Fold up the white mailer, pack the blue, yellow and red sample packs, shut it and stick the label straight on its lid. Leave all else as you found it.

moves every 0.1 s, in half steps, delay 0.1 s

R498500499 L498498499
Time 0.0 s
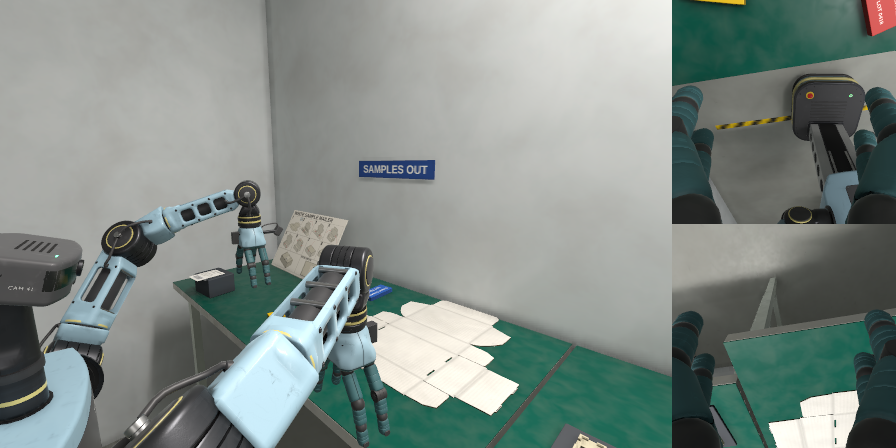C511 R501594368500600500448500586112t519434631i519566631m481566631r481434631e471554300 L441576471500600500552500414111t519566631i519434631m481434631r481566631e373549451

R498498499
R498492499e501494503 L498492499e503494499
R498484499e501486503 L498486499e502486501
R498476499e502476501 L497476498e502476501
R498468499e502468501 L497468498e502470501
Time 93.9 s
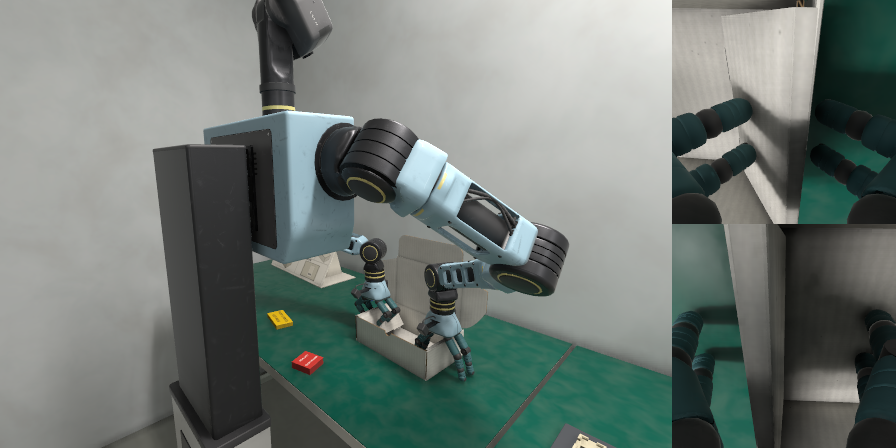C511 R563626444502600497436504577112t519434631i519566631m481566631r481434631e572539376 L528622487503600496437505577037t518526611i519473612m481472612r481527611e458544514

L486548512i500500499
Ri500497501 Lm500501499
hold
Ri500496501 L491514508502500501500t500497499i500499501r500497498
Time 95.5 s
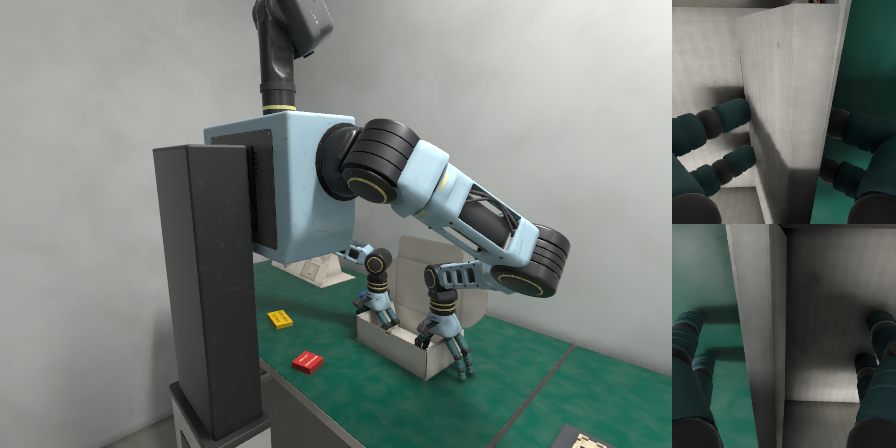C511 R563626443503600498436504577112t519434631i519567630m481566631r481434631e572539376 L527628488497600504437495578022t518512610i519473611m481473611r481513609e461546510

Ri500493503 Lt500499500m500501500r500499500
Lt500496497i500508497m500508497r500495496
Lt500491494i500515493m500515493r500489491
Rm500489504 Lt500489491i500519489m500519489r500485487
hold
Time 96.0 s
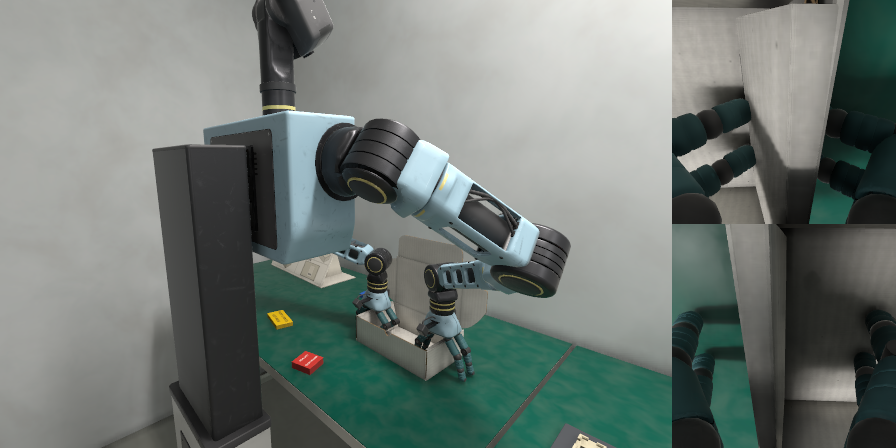C511 R563626443503600498436503577112t519434631i519566631m481566632r481434631e572539376 L527628488497600504437495578019t518511608i519475610m481475609r481511608e461546510

Rm500489503 Lt500493494i500515492m500515492r500489491
Lt500493498i500507496m500508496r500491496
Lt500494499
Ri500496502m500491503
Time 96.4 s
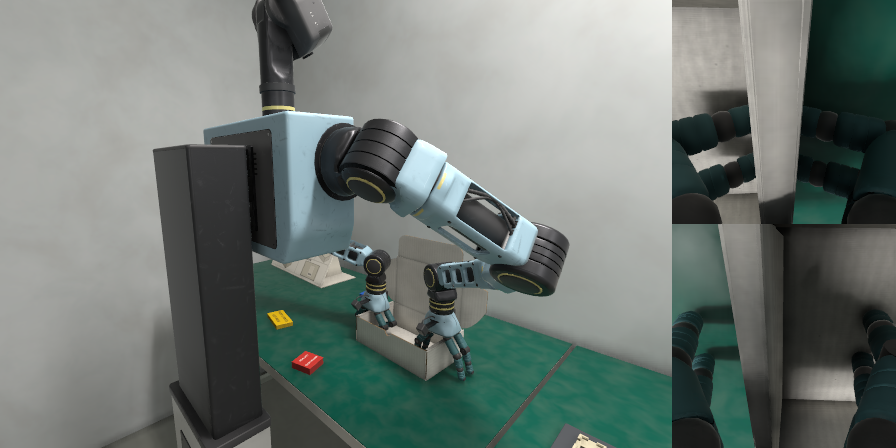C511 R563625444503600498436503577112t519434631i519565632m481564632r481434631e572539376 L526629489496600505437494577004t518505604i519484605m481484605r481504604e461546510

Rm500491503
Rm500492503 Li500508495
Ri500496501m500492502 L500504497t500496498i500506496m500507496r500493496
Ri500496501 L498512499505500504500t500497499i500504498m500505498r500496498
Rm500492502 L496520502510500507500t500498500i500502499m500503499r500497499
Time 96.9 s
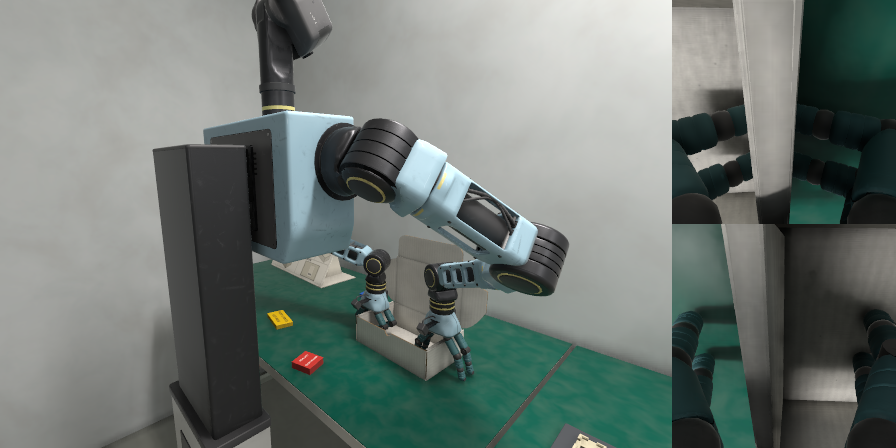C511 R563625444503600498436503577112t519434631i519565632m481565632r481434631e572539376 L525629489496600505437494577004t518504606i519484606m481484606r481503605e461546510

Ri500497501 L496526502510500510500t500499500i500501499m500502499r500498499
L496532502508500509500i500501500m500501500r500499501
Rm500493503 L496530502507500508500i500500501m500500501r500499501
L496530502t500500501
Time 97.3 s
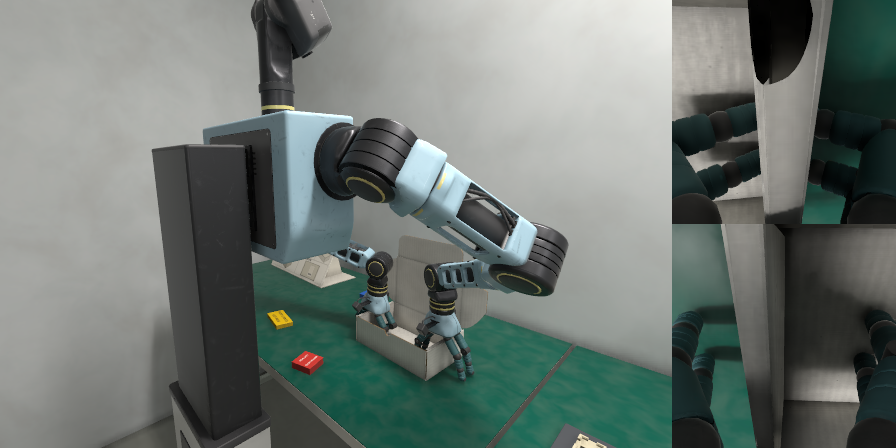C511 R563626443503600497437504577112t519434631i519566631m481566631r481434631e572539377 L525630489492599510437488577005t518504606i519483606m481483606r481504605e464546508

L496528502504500505500r500499500
hold
Ri500496502 Li500500501
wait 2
R500506497 L496516502m500501500r500499500
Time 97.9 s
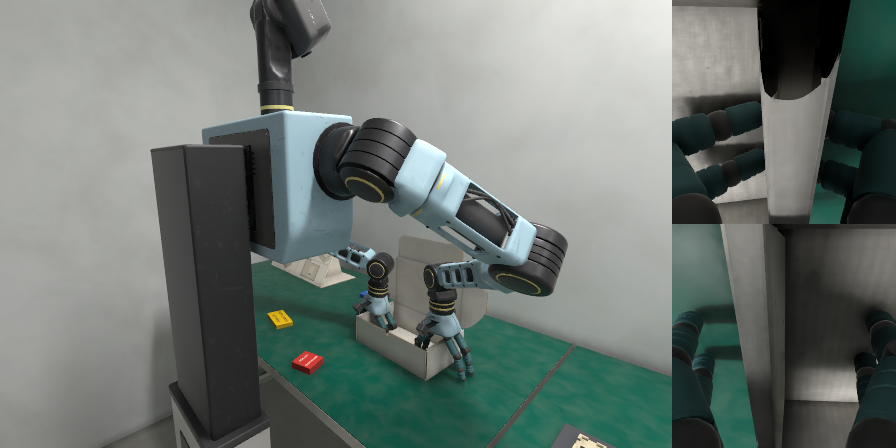C511 R563626443503600498437504577112t519434631i519566631m481566631r481434631e572539376 L525630489492599511437487577006t518505607i519482607m481482607r481504606e464547508

R500490497 L496500502m500500499r500501500
R500460497 L496468502t500502500i500498499m500498500r500502500
R500428497m500493502e520468500 L496434502t500505500i500496500m500496501r500504500
R498402499i500499500m500499500 L498402499t500516500i500493503m500493504r500515501e497464533
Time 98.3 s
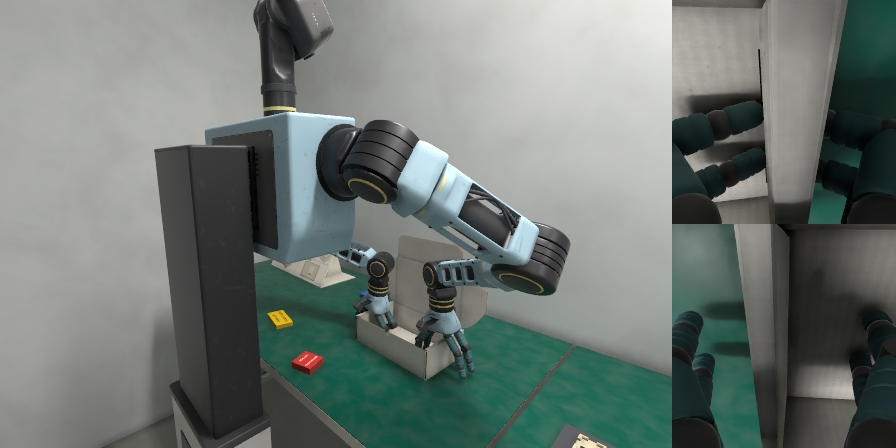C511 R564623443504600495437507577112t519434631i519564632m481561633r481434631e572539376 L525629490490599511438485577009t518506607i519480607m481480607r481506606e464546509

R495392496i500502499m500505498 L495388496t500516501i500489508m500486509r500517502
R495392496i500503499m500506498 L497386498502500501500t500514501i500494504m500493504r500515502
R498398496i500503499m500505498 L498392499t500507501i500499500m500499500
R501426498m500503499 L500422500i500503497m500504496r500505501
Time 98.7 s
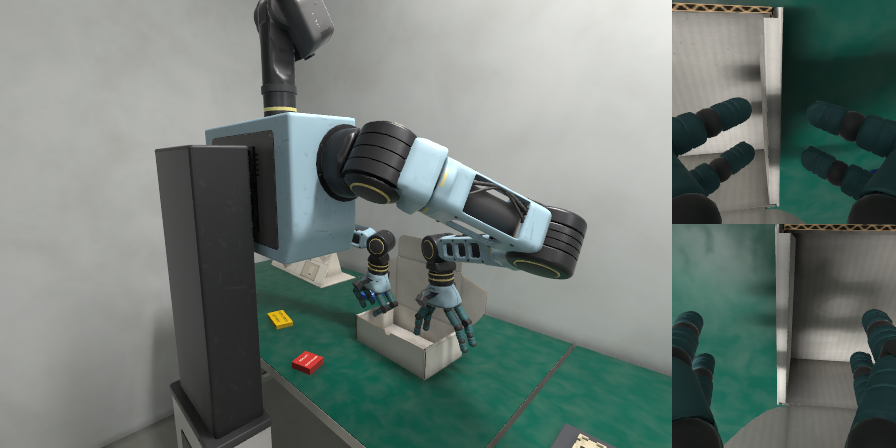C511 R563604443506600494437508577112t519434631i519565632m481564632r481434631e577531374 L525609490491599512438485577034t518523608i519472612m481472613r481522608e462539515

L500456500
Lt500501501
R498496499
hold
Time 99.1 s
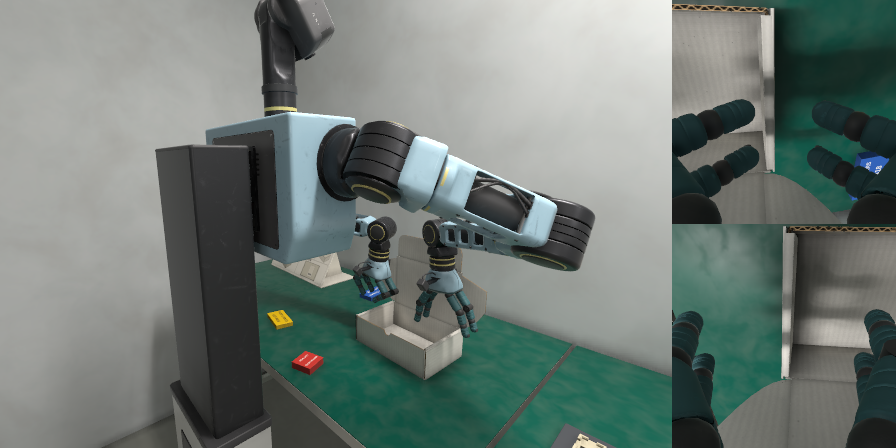C511 R564599443506600494437508577112t519434631i519566631m481566631r481434631e577529373 L525604490490599512438484577033t518524609i519475610m481475609r481525609e462538517

hold
hold
hold
R498500496 L497500498
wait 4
Lt500502502i500499502m500499502r500502502
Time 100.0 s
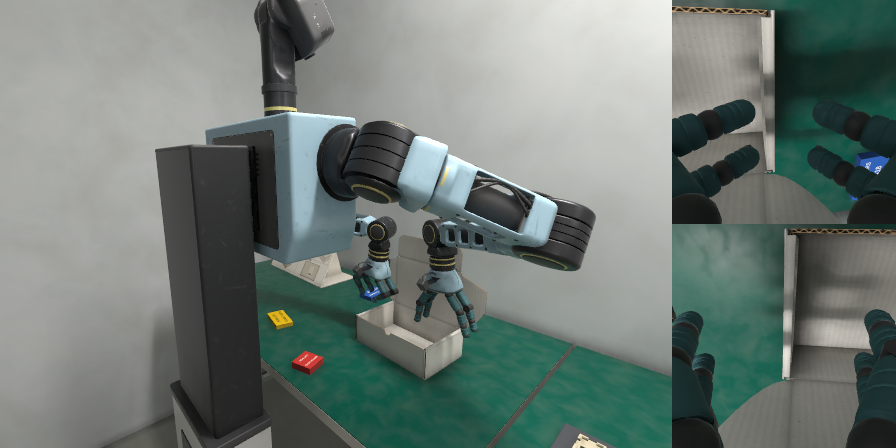C511 R563598443506600493437509577112t519434631i519566631m481566631r481434631e578529373 L525603490490599512438484577034t518525610i519475610m481475609r481525609e462538516

Lt500510512i500490512m500490512r500511512
Lt500524519i500475520m500475520r500526520
Lt500532519i500465519m500465520r500535520
Lt500530510i500469511m500469512r500530512
Li500482504m500482504r500517504
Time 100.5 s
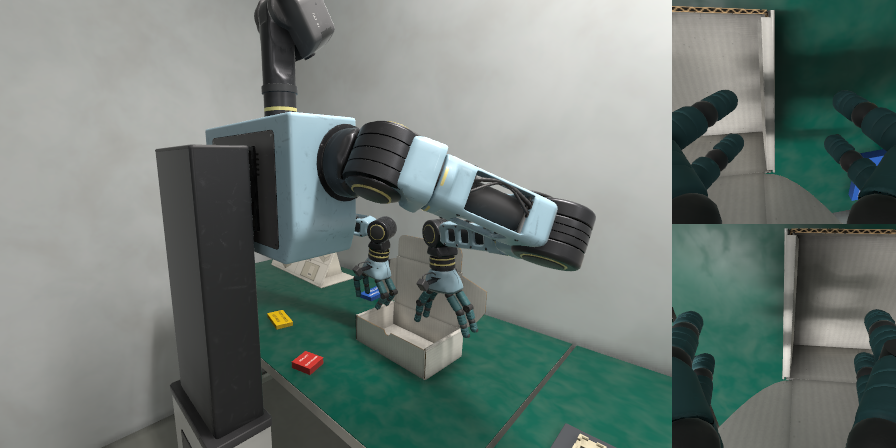C511 R563599443506600493437509577112t519434631i519566631m481566631r481434631e578529373 L525604490490599512438484577076t519547628i519455628m481455628r481546627e462538516

Lt500509500i500490500m500491500r500509500
Lt500503500i500496500
hold
Lm500499500
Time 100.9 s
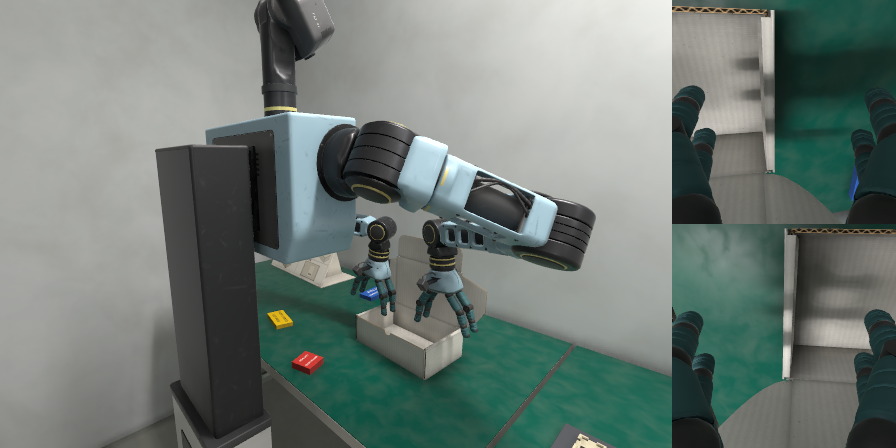C511 R563599443506600493437509577112t519434631i519566631m481566631r481434631e578529373 L525604490490599512438484577111t519566631i519434631m481434631r481566631e462538516

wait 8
R499448494 L492444507498494499500
R501398488 L488392516496488495500
R504356478 L476350535495484494500
R505346466 L466344552495482494500
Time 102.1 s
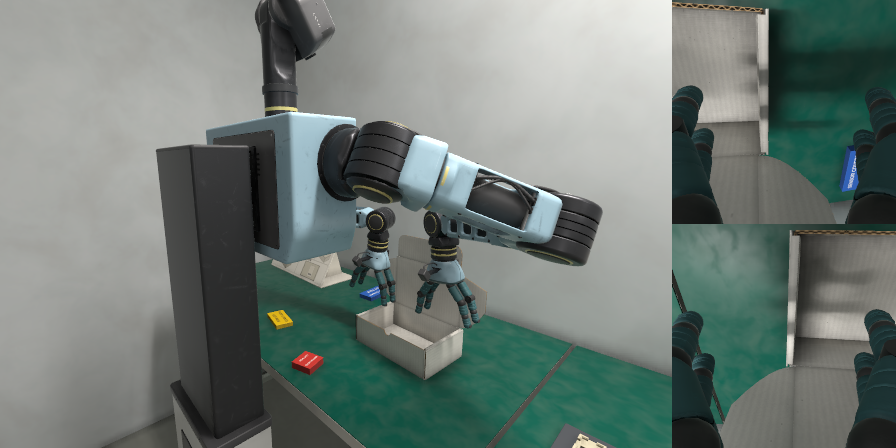C511 R564586441506600494437508577112t519434631i519566631m481566631r481434631e579524371 L524591492492599510434487574111t519566631i519434631m481434631r481566631e459533520

R509346452 L454348571495482496500
R514352438e511434446 L445358586495482496500e429420547
R518360423e503432432 L438370599495482496500e417412543
R522366411 L432382609495482496500e406416534
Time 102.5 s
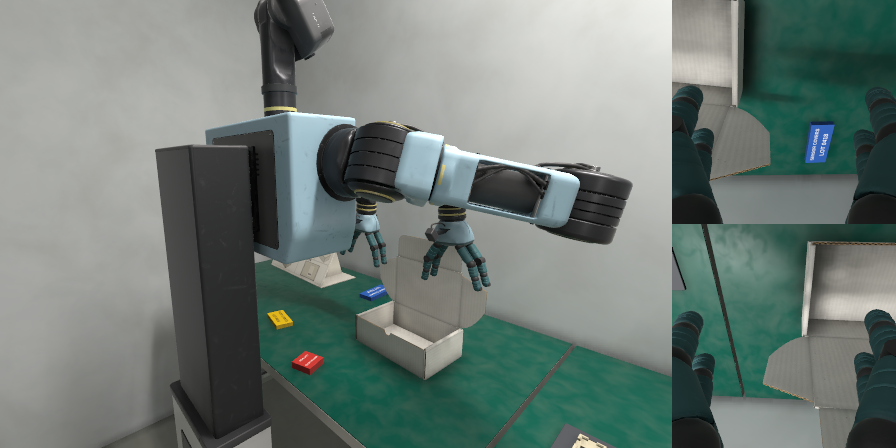C511 R566562433506600495437508577112t519434631i519566631m481566631r481434631e581514361 L516567505494600507426491567111t519566631i519434631m481434631r481566631e448522528

R524378398 L426392617494482495500
R527392385 L422404624494482495500
R531424376 L417416630495482496500
R530454377 L415430636495482496500
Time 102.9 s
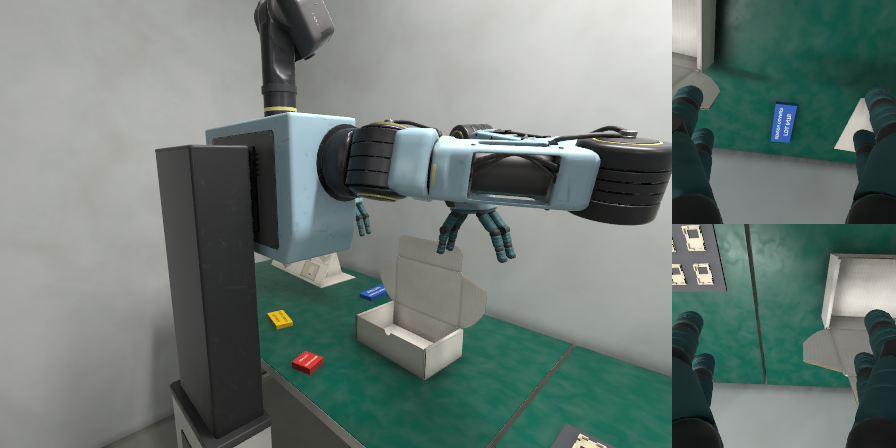C511 R570544415506600495437508577112t519434631i519566631m481566631r481434631e576505344 L505551525497600502420496560111t519566631i519434631m481434631r481566631e432512531

R522480408 L413456638496482495500
L418480631496482495500
L439498594
R501500496 L465502556
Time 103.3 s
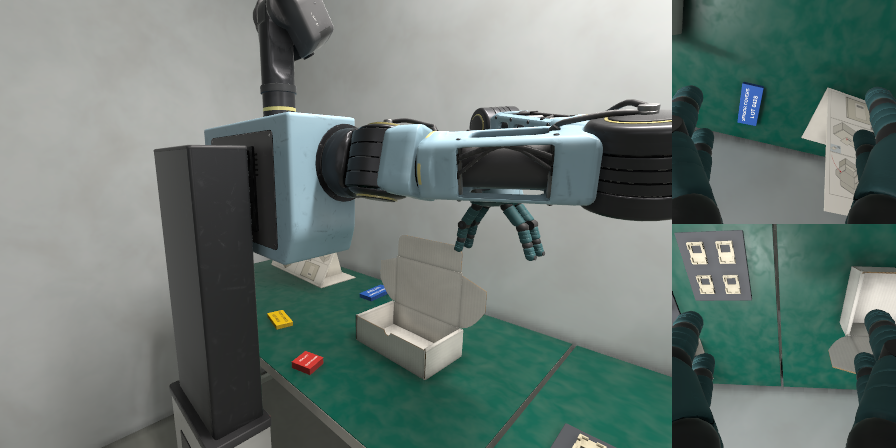C511 R573542404506600494437508577112t519434631i519566631m481566631r481434631e570502332 L493546545500600499415500552111t519566631i519434631m481434631r481566631e420508529

hold
hold
hold
hold
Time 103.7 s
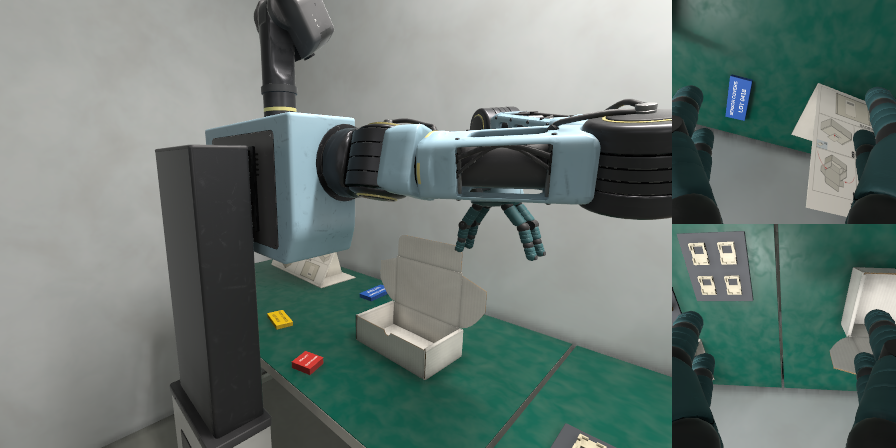C511 R573542404505600494437508577112t519434631i519566631m481566631r481434631e570502332 L491546548500600500414500551111t519566631i519434631m481434631r481566631e419508529

hold
B501500499
B505503490
B512509473
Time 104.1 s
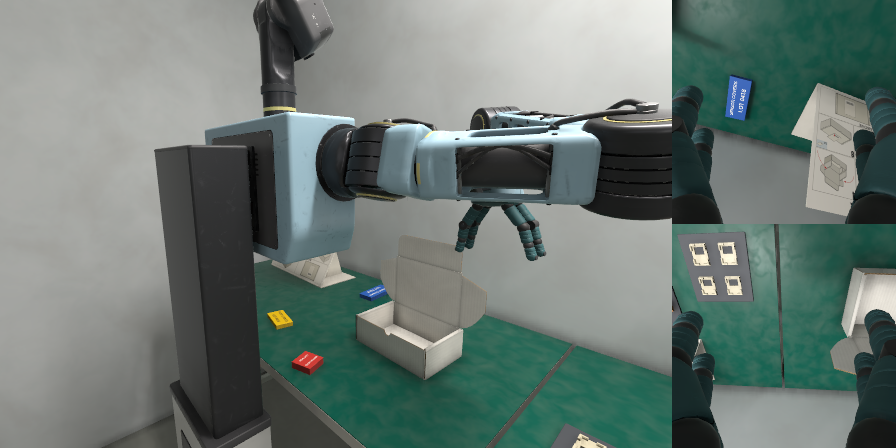C511 R573542403506600494437509578112t519434631i519566631m481566631r481434631e570502332 L492546548500600500415500552111t519566631i519434631m481434631r481566631e420508530

B520514454
B526517441
B528518437
B526517442
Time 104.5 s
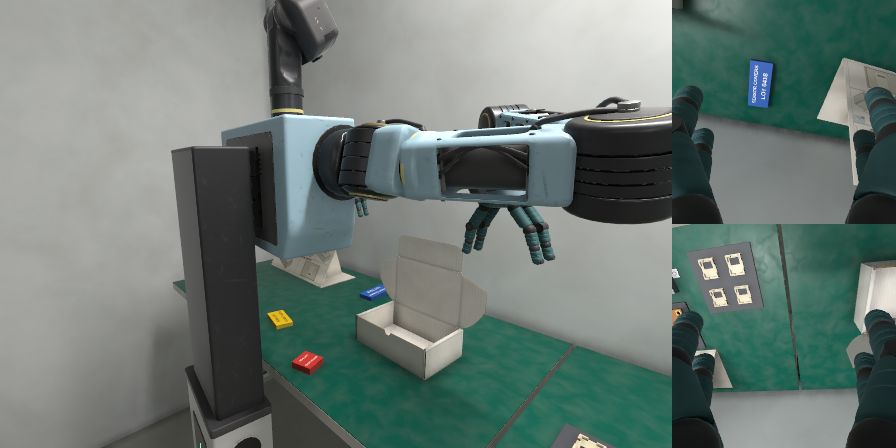C511 R575542398504600493450509586112t519434631i519566631m481566631r481434631e561502328 L517546554500600500423500564111t519566631i519434631m481434631r481566631e443508546

B521514454
B513508472
hold
hold
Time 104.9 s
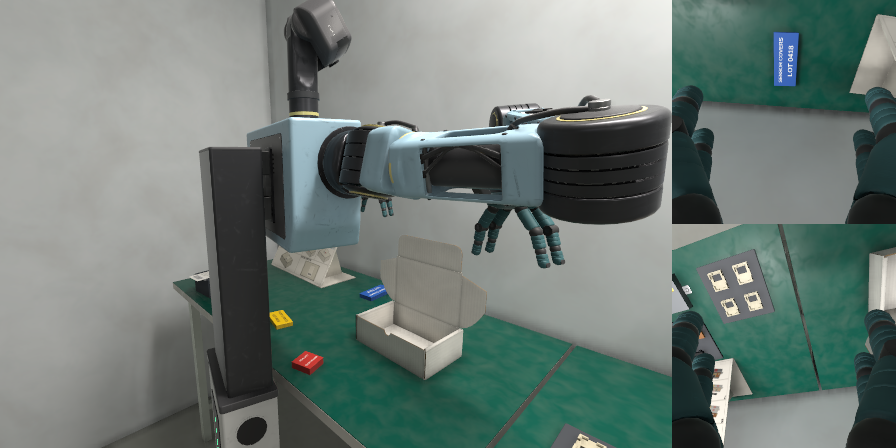C511 R577542395504600492458509590112t519434631i519566631m481566631r481434631e555502326 L533547555499600500430500571111t519566631i519434631m481434631r481566631e457508554

hold
hold
hold
L510524517t500497500i500503500m500503500r500497500
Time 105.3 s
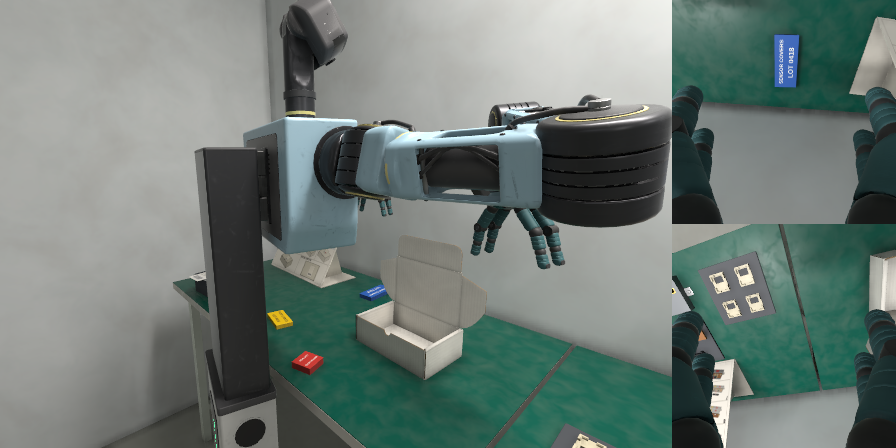C511 R576542394504600493458508590112t519434631i519566631m481566631r481434631e555502326 L532546554500600500429500571111t519566631i519434631m481434631r481566631e457508554

L515550526t500495502i500508503m500508503r500492503
L515586530t500496500i500504500m500504500r500496500
L514616528501502498500t500496499i500504499m500503499r500496499
L512636522t500498499
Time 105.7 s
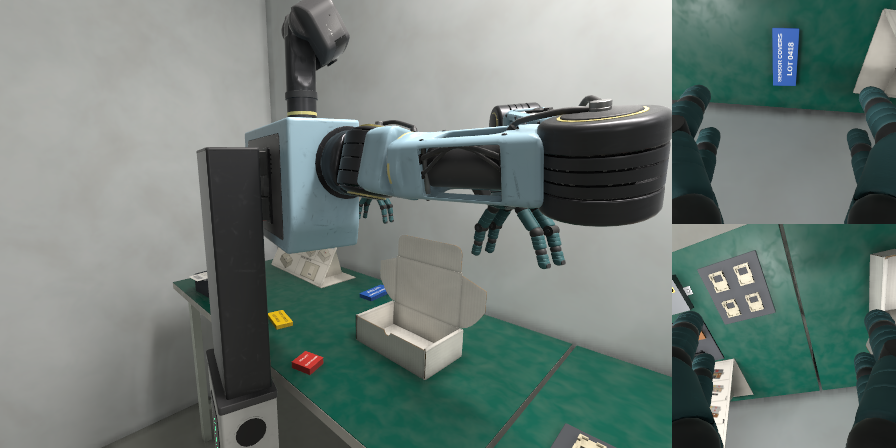C511 R576542394504600492458509590112t519434631i519566631m481566631r481434631e555502326 L535557559499600500430500571105t519561632i519440632m481439632r481560632e459511553

L510646517t500497499i500503499m500502499r500497499
L507648514t500496500i500504500m500504500r500497500
L502650510t500495501i500508502m500508502r500492502
L500650504501502498500t500488502i500519503m500519503r500481503
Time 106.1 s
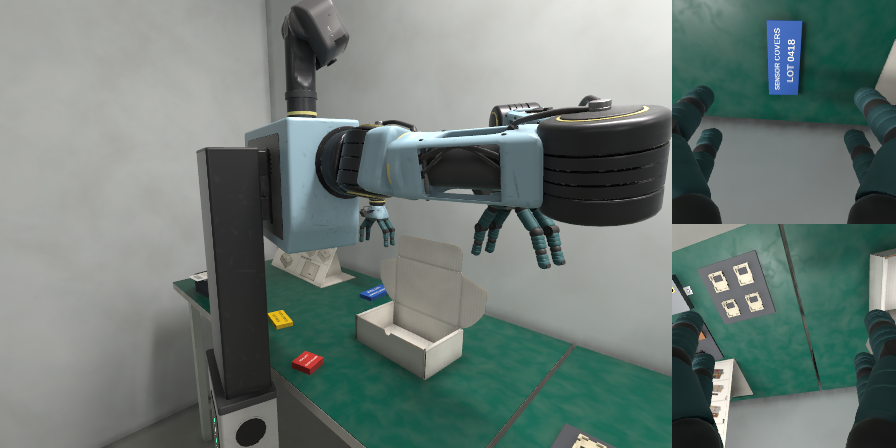C511 R576542394504600492458509590112t519434631i519566631m481566631r481434631e555502326 L537581562499600499430500571096t519557631i519444631m481443632r481557631e462518552

L499642502t500497501i500504501m500503501r500496501
L498602499t500494501i500509501m500508501r500491501e519530491
L498556499t500506499i500491498m500492498r500509498
L498520499m500493498
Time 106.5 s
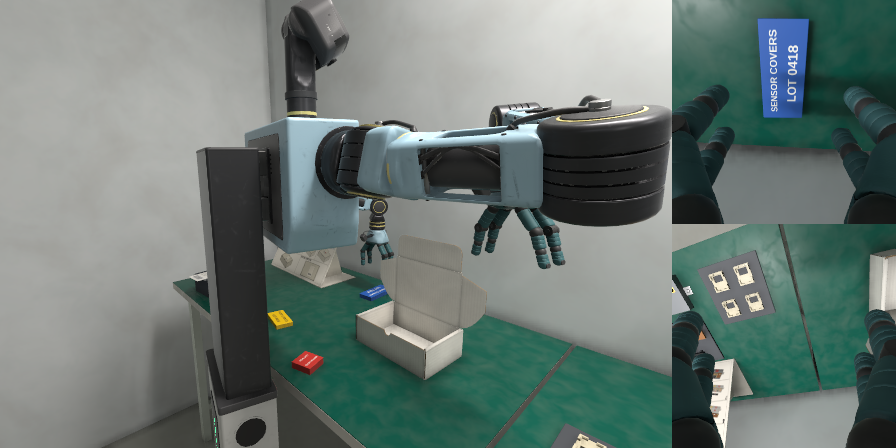C511 R576542394504600492458509590112t519434631i519566631m481566631r481434631e555502326 L537600562499600499431500572081t519551633i519453633m481451633r481547633e465524550

Lt500505498i500491498
Lt500502499
hold
L499518497t500499500i500502500m500502500r500498500
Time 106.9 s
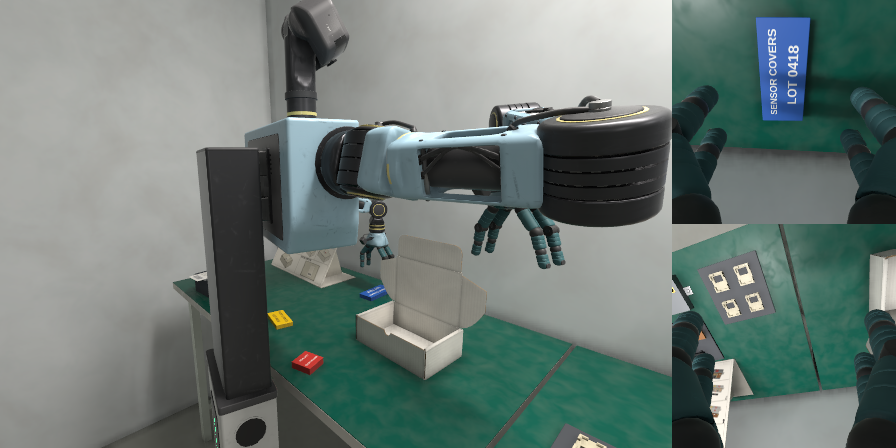C511 R576542394504600492458509590112t519434631i519566631m481566631r481434631e555502326 L537601562500600499431500572095t519556631i519444631m481444632r481555631e464524550

L499552497t500492501i500511501m500511501r500489501
L497586497t500495500i500504500m500504500r500496500
L497606497i500503499m500503499r500498499
L496600498t500497500i500504500m500504500r500496500
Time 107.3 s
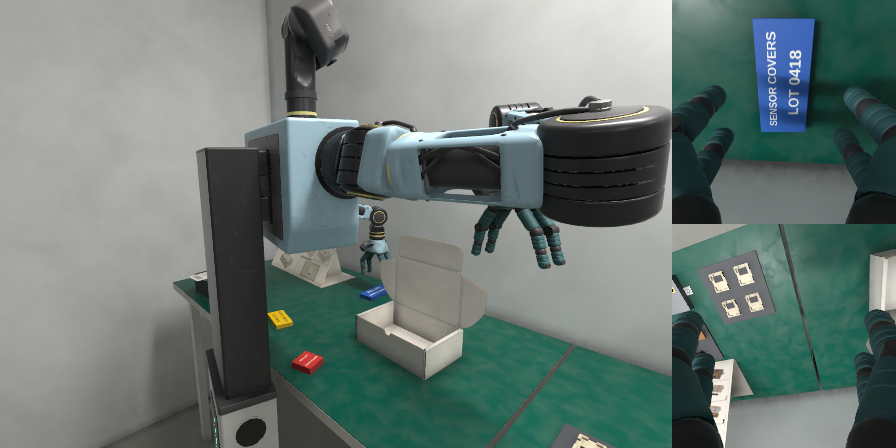C511 R576542394504600492458509590112t519434631i519566631m481566631r481434631e555502326 L537612562499600499430500572084t519550631i519450632m481450632r481550632e467528548

L498578499i500503499m500502499r500497499
L496556498t500498500i500503500m500503500r500497500
L499542497t500491500i500513500m500513500r500487500
L497532497t500499500i500504500m500503500r500496500
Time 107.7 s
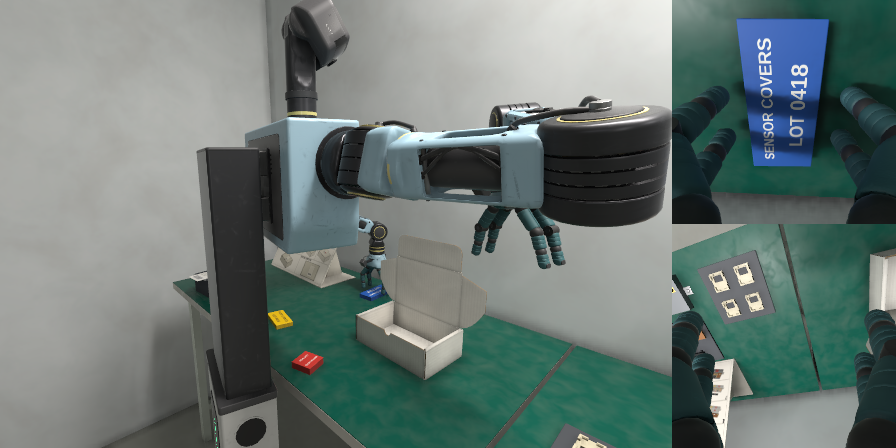C511 R576542394504600492458509590112t519434631i519566631m481566631r481434631e555502326 L537623562499600499431500572075t519547632i519455631m481455631r481545631e471533545

Lt500492500i500513500m500513500r500487500
Lt500503500i500494500m500495500r500506500
hold
Lt500496499i500505499m500504499r500496499
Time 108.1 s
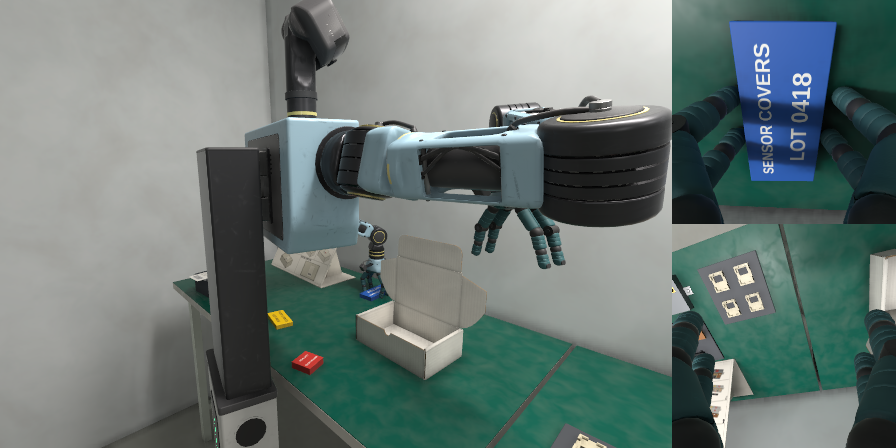C511 R576542394504600492458509590112t519434631i519566631m481566631r481434631e555502326 L537626562500600499431500572071t519545632i519458632m481458632r481542632e471534545

Lt500497499i500504499m500503499r500497499
Lt500496499i500504499m500503499r500497499
Lt500495500i500505500m500505500r500495500
Lt500495500i500505500m500505500r500495500
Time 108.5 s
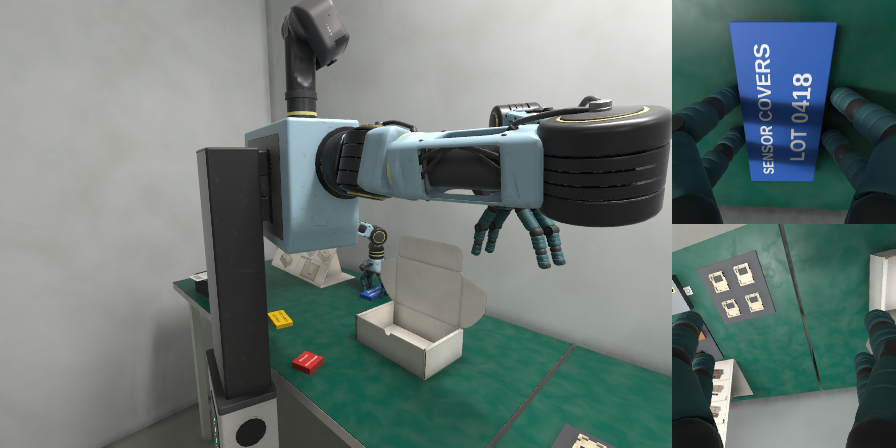C511 R576542394504600492458509590112t519434631i519566631m481566631r481434631e555502326 L537626562500600499431500572062t519540631i519462631m481461631r481539631e471534545

Lt500495500
Lt500495500i500505500m500505500r500499500
Lt500499500i500501500m500501500
Lt500494500i500510499m500510499r500489499
Lt500487498i500520496m500520496r500479496
Lt500482496i500527493m500527493r500472493
hold
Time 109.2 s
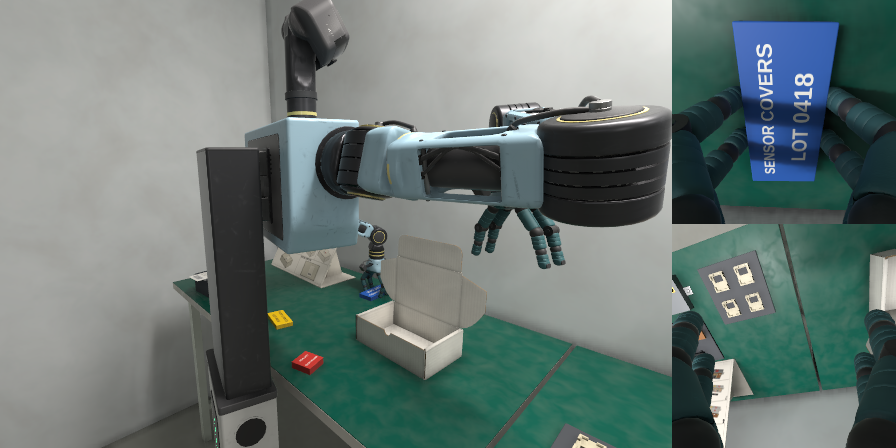C511 R576542394504600492458509590112t519434631i519566631m481566631r481434631e555502326 L537626562500600499431500572052t519534631i519466631m481466631r481534631e471534545

Lr500475494
Lt500485497
Li500526493
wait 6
L499468497
L499434497500498500500
L501388498500488500500
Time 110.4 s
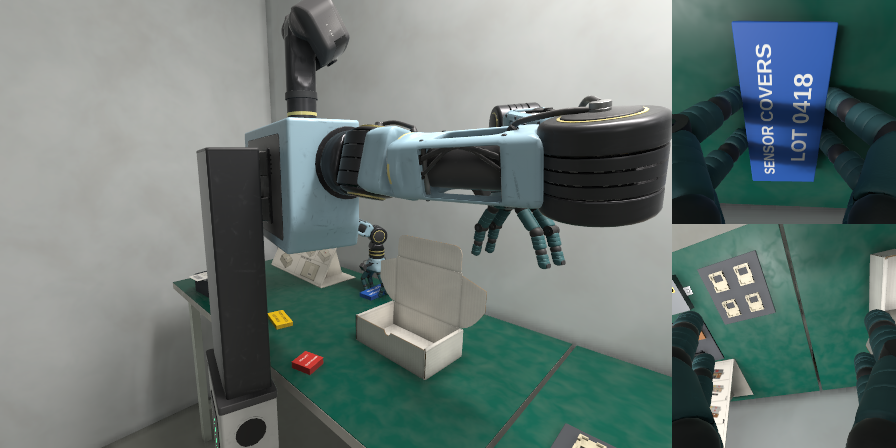C511 R576542394504600492458509590112t519434631i519566631m481566631r481434631e555502326 L537622561500600500430500572051t519534630i519466631m481466631r481534631e470533546

L500356496500476500500
L500334489500468500500e464434528
L501324481500464500500
L503324471499462502500
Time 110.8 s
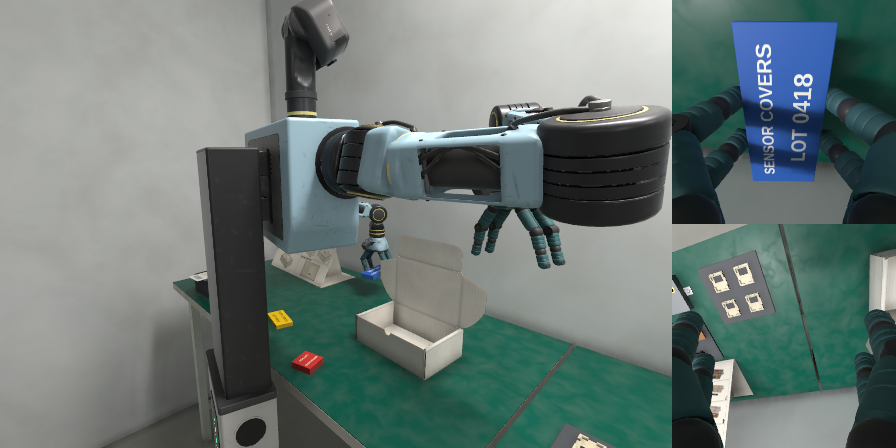C511 R576542394504600492458509590112t519434631i519566631m481566631r481434631e555502326 L537601561501600500422500563051t519534630i519466631m481466631r481534631e465526549

L505326461499462502500
L506330450497462501500
L508332438497462501500
L509338426499462502500
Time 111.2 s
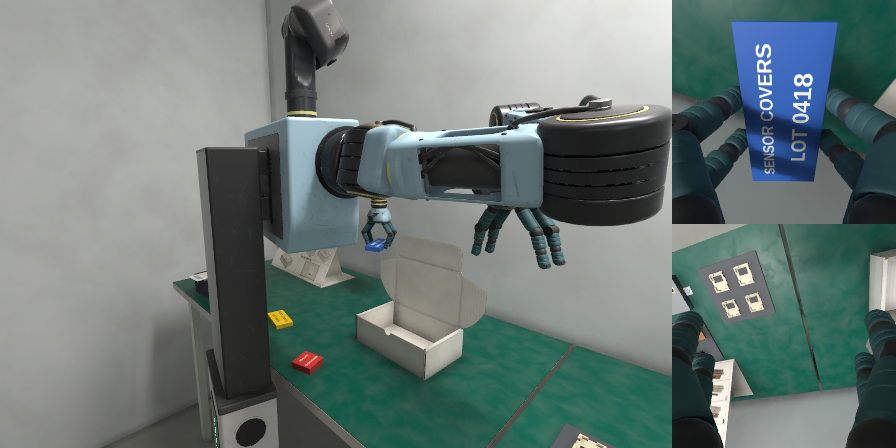C511 R576542394504600492458509590112t519434631i519566631m481566631r481434631e555502326 L538574554501600500411501545051t519534630i519466631m481466631r481534631e461517552

L511346411499462502500
L513356397499462502500e554472501
L516368383497462501500e568464498
L521384368497464501500e573450496
